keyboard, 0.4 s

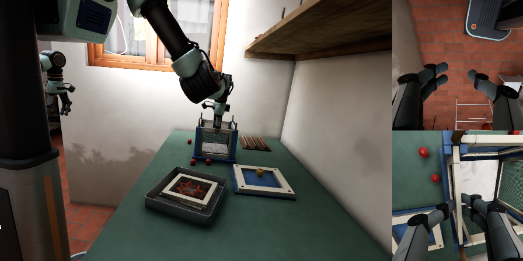R 120 269 945, 1 98 19, 8 -19 98, 4, tips 0 -11 145, 12 10 146, -12 10 146. L -608 233 916, -1 100 3, -15 2 -99, 32, tips 0 25 145, 12 -24 147, -12 -24 147. Base. Camera 437, 2 28 96, 100 -7 0

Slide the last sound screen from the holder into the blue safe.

R> d1 r4 z2 thumb 0 -12 5 index 0 8 3 middle 0 8 3
